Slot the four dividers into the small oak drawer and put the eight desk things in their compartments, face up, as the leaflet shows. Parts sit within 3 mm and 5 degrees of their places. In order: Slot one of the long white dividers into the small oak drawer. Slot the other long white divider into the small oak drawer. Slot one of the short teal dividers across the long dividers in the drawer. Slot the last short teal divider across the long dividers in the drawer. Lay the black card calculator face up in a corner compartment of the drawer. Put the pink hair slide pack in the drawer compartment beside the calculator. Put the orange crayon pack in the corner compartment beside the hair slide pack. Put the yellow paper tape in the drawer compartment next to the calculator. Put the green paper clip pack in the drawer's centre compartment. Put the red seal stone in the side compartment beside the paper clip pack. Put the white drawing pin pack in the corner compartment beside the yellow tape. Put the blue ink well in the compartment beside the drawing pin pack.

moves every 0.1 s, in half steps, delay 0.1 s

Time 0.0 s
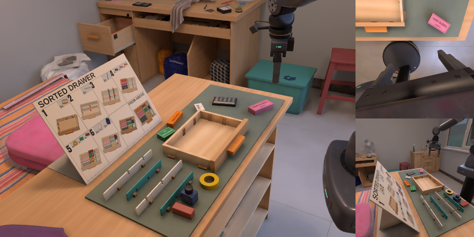C532 R574625511500600501526499596110e603520448

hold
B505498500
B516493500
B526489500
B527489500
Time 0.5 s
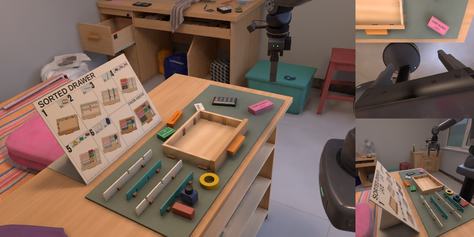C532 R568625515500600501526499596110e598520452

B518492500
R503498497
hold
hold
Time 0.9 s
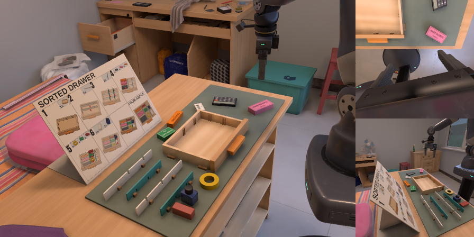C532 R564625518500600501526499596110e594520455

hold
hold
R492500491500496500460
R478498479500490500460
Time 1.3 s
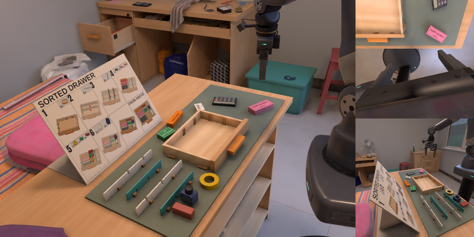C532 R564625518500600501525499597107e594520454

R455498460500482500460
R435500441500474500460
R416500425500466500460
R405498414500460500460
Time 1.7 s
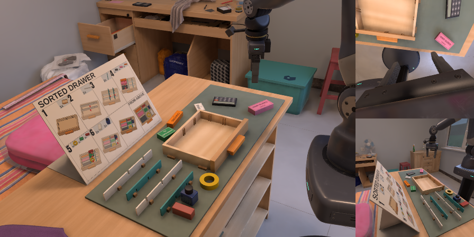C532 R550625506501600501506499600071e590519449

R401498410499458502460
R398500407499458502460
R396500409499458502467
R396500409499458502500
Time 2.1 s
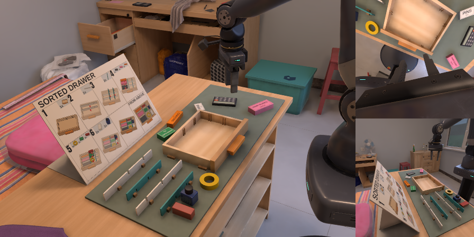C532 R528625486500600501475499597035e583520444

R399500409499458502500
R399502409499458502500
R396508409499458502500
R398520410499458502500
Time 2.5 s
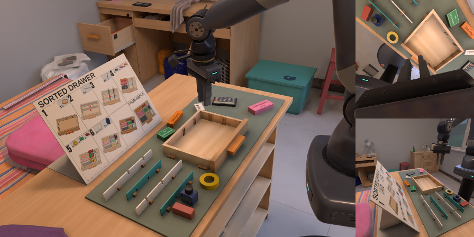C532 R505626466500600501446499584020e572523440

R401536410499458502500
R401552410499458502500
R410566420499462502500
R421578432499468502500
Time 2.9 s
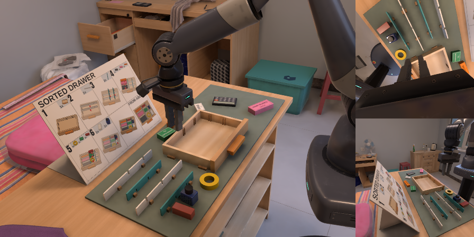C532 R486634449500600501425499566020e558529436

R443586450499476502500
R466588469499486502500
R485582487499494502500
R497578497
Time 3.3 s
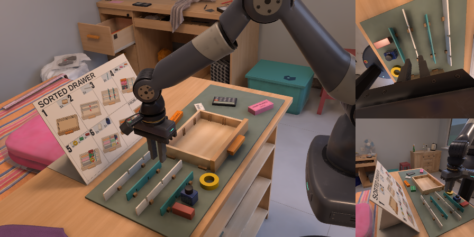C532 R475655439500600501415500553020e540544432

R503566503
R503550503
R503530503
R502516501
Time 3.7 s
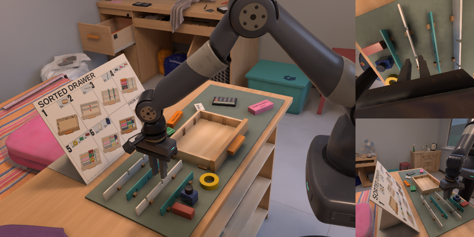C532 R475666439500600500415500553020e536549433

R503506500
hold
hold
R502498501
hold
